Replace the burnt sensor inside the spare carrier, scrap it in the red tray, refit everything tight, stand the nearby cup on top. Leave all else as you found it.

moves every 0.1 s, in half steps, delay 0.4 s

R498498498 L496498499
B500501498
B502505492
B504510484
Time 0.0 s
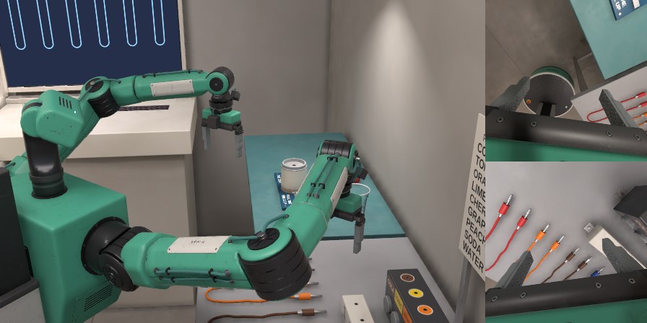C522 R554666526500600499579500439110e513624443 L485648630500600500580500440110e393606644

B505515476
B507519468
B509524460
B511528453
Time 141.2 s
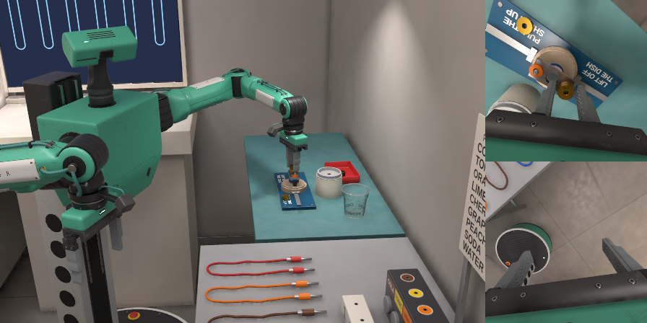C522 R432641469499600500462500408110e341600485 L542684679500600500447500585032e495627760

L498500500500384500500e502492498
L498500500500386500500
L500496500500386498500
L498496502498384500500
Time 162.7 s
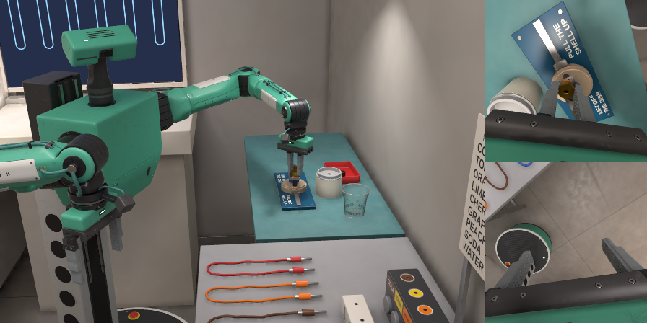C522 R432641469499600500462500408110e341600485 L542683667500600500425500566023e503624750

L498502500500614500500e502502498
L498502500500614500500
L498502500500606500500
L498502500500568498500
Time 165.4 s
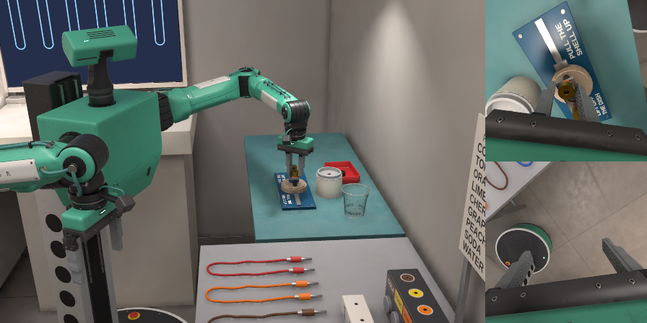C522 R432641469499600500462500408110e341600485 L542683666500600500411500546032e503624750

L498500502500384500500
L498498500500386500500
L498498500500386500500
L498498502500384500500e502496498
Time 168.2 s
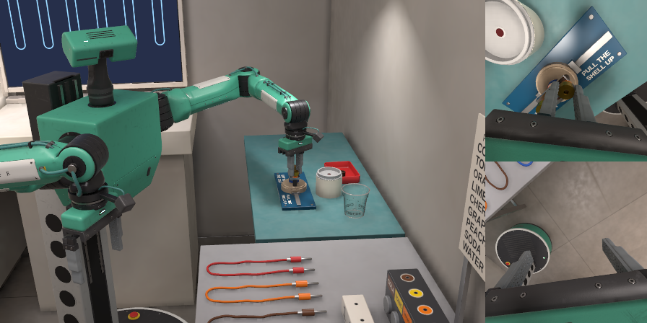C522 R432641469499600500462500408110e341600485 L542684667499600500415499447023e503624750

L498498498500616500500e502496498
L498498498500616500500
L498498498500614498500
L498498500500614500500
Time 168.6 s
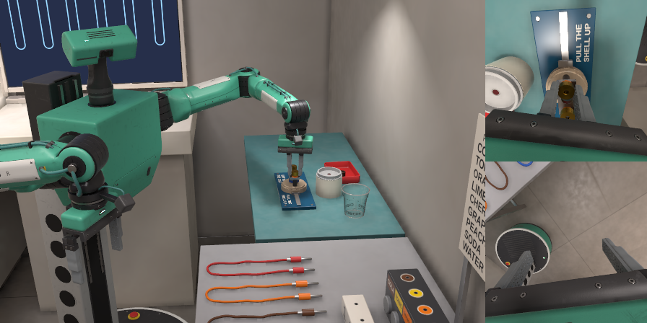C522 R432641469499600500462500408110e341600485 L542684667500600500404500528023e503625750

L498498500500616500500e502500498
L498498500500616500500
L498498500500616500500
L498498500500616500500e503502495
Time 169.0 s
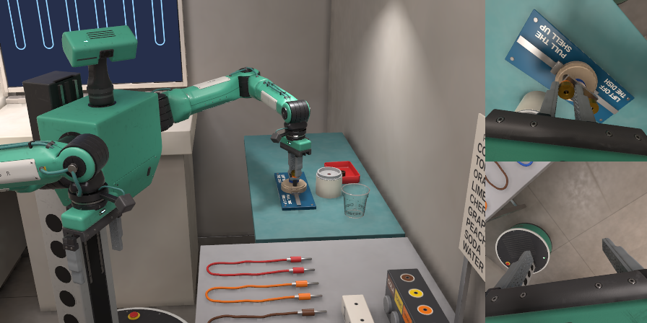C522 R432641469499600500462500408110e341600485 L542684667500600500456500590023e503625750

L498498500500608500500
L498498500500568500500
L498498500500526500500
hold
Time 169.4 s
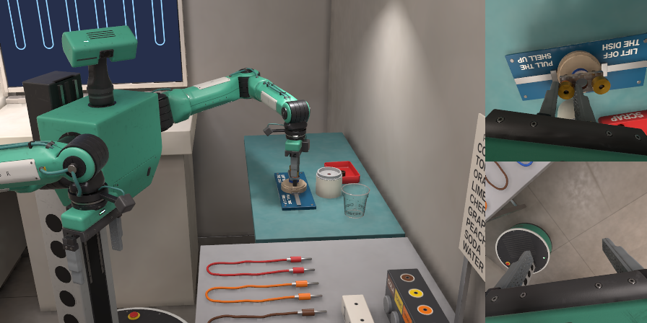C522 R432641469499600500462500408110e341600485 L542684666500600500537500593023e503626751

hold
L498498500500454500510
L498498500500408500509e502494498
L498498502500386500500
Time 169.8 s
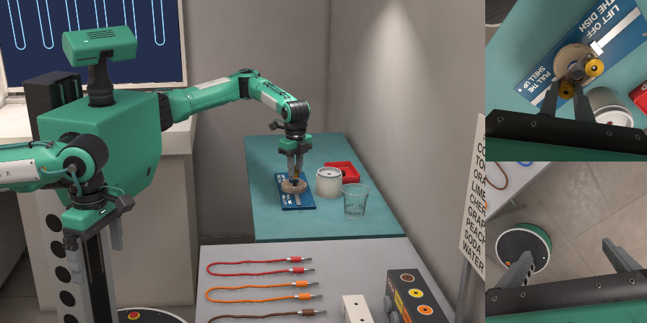C522 R432641469499600500462500408110e341600485 L542684666500600500578500563023e503626751

L498498502500384500500
L498500502500384500500e502496498
L498498502500386500500
L498498500500386500500
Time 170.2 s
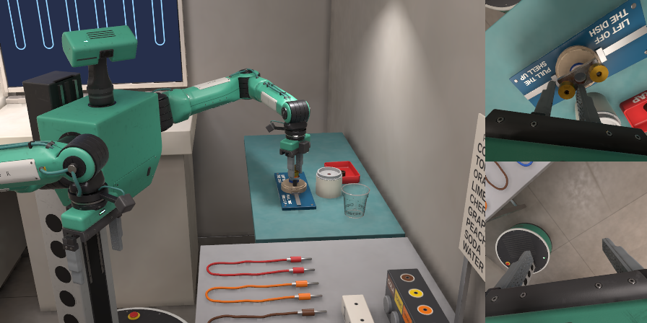C522 R432641469499600500462500408110e341600485 L542684666500600500555500584032e503626750

L498498500500384500500
L498498502500384500500e502496498
L498498502500384500500
L498498502500384500500
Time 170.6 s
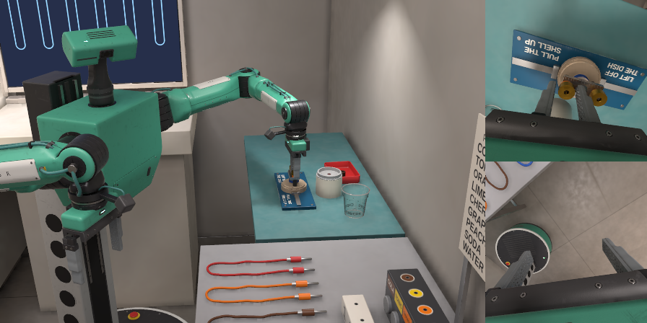C522 R432641469499600500462500408110e341600485 L542684666500600500475500597032e503625750

L498498500500386500500e502496498
L500498502500386500500
L500498502500384500500
L498500502500384500500e502496498
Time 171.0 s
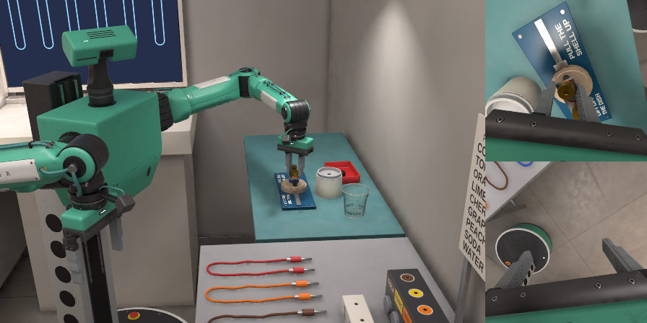C522 R432641469499600500462500408110e341600485 L542684666500600500411500546032e503625750

L498500500500386500500
L498498500500386500500
L498498502500384500500e500496500
L498498502498384498500
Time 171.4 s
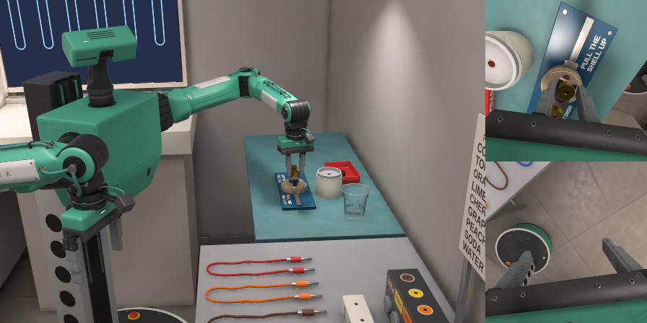C522 R432641469499600500462500408110e341600485 L542683666500600501406500465032e503624750

L498498502498384498500
L498498502500384500500e502496498
L498498500500386500500
L498498500498386500500
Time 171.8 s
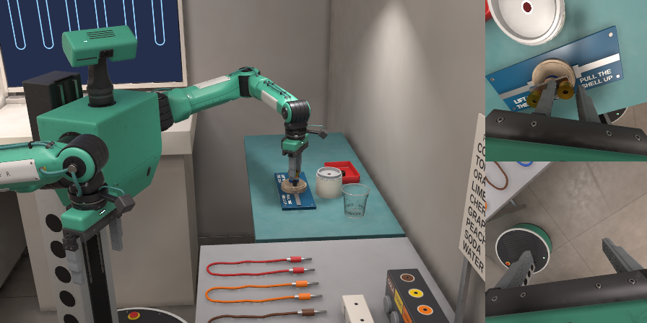C522 R432641469499600500462500408110e341600485 L542684666499600501463500407032e503624750

L498500502498384500500e500500500
L500498502500384500500
L500498500500400500481
L498500500500478500500e502496498
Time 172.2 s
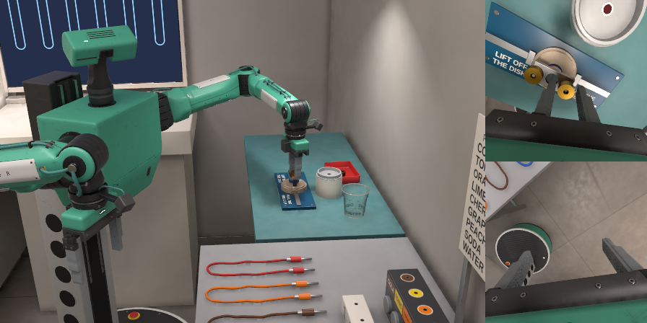C522 R432641469499600500462500408110e341600485 L542683666500600500544500410032e503623750

L498498502500562500500
L498498502500606500500
L500498502500616500500e503502495
L500498502500616500500
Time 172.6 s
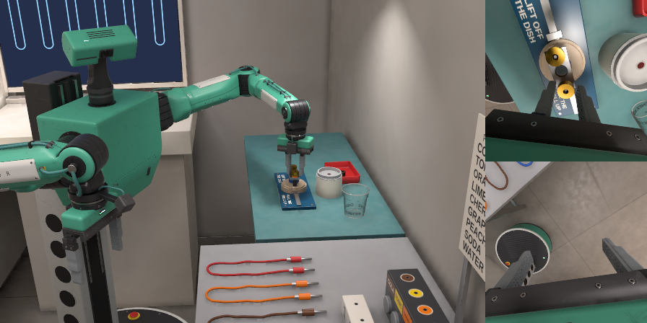C522 R432641469499600500462500408110e341600485 L542683666500600500595500469028e503623750

L500498500500616500500
L500498500500616500500e503500495
L500498500500616500500
L500498500500616500500
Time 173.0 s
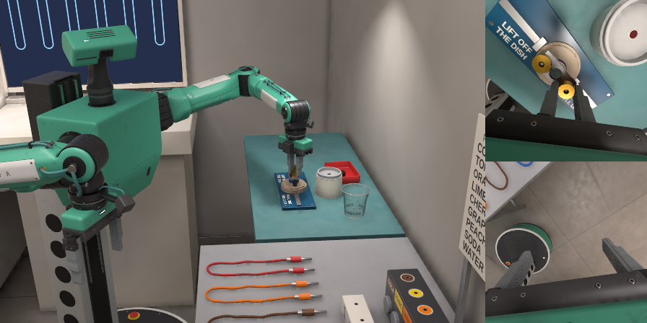C522 R432641469499600500462500408110e341600485 L542684666499600500561500421023e503623750

L500498500500616500500e503500495
L500498500500616500500
L500498500500616500500
L500498500500616500500e503502495
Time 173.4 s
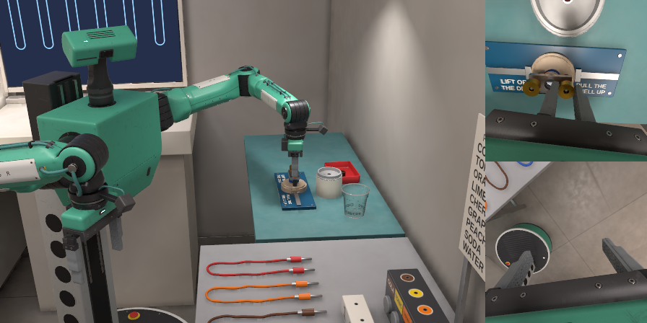C522 R432641469499600500462500408110e341600485 L542684666499600500482500402023e503623750

L500498498500616500500
L500498498500614500500
L500498498500614500500e502502500
L498498498500616500500
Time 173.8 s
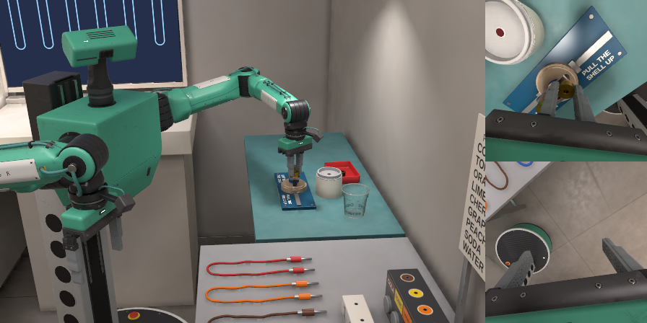C522 R432641469499600500462500408110e341600485 L542684667499600501415500447023e503624750

L498498498500616500500e502498498
L498498498500616500500
L498498498500616500500
L498498498500616500500e503500495
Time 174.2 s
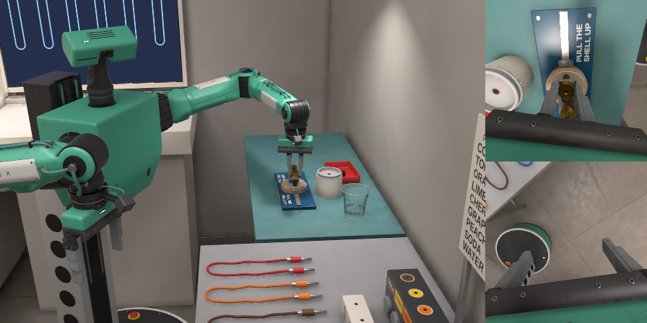C522 R432641469499600500462500408110e341600485 L542684667500600501404500527023e503625750

L498498498500616500500
L498498498500616500500
L498498500500616500500e502500498
L498498500500616500500
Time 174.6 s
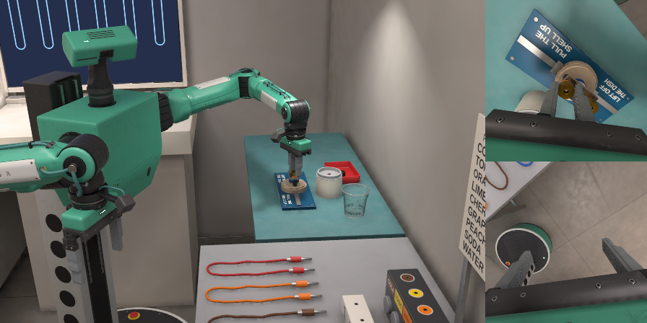C522 R432641469499600500462500408110e341600485 L543684667500600500456500590023e503625751

L498498500500608500500
L498498500500568500500
L498498500500526500500
hold
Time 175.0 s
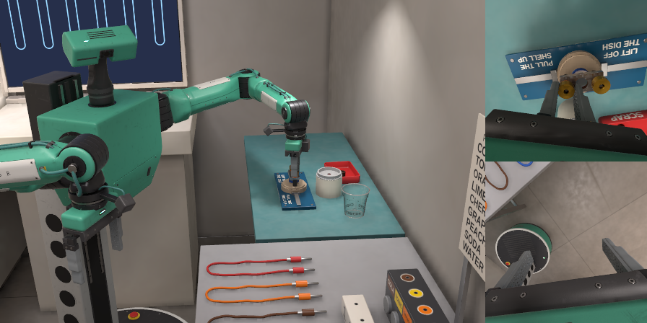C522 R432641469499600500462500408110e341600485 L543684666500600500537500593023e503625751

hold
L498498500500454500510e502494498
L498498500500408500509
L498498500500386500500
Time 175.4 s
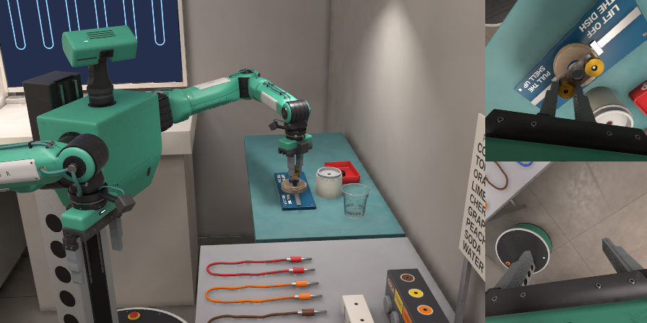C522 R432641469499600500462500408110e341600485 L543684666500600500578500563023e503626751

L498500502500384500500e502496498
L498500502500384500500
L498498502500384500500
L498498502500384500500e502498498
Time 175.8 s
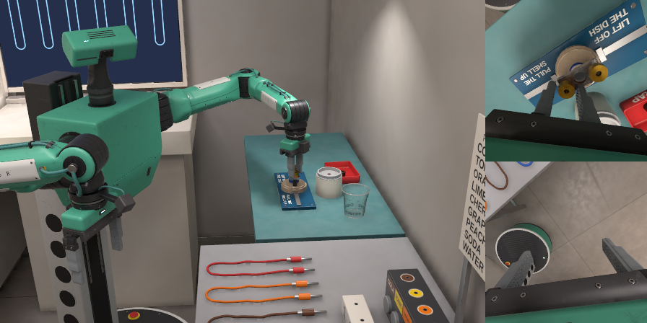C522 R432641469499600500462500408110e341600485 L543684666500600500555500584032e503625750

L498498502500386500500
L498498500500386500500
L498500500500384500500e503496495
L498500502500384500500
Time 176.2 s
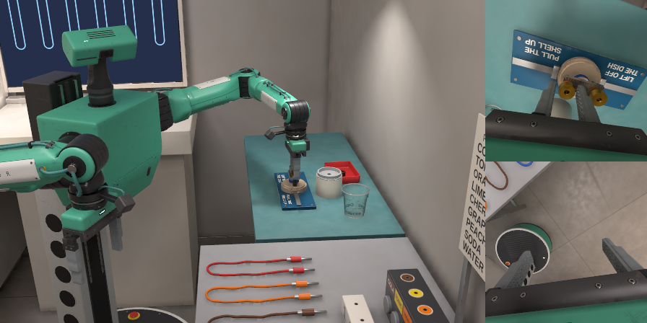C522 R432641469499600500462500408110e341600485 L542684666500600500474500597032e503625750

L498498502500386500500
L498498502500386500500e502498498
L498498502498384500500
L498498500498384498500e501494496
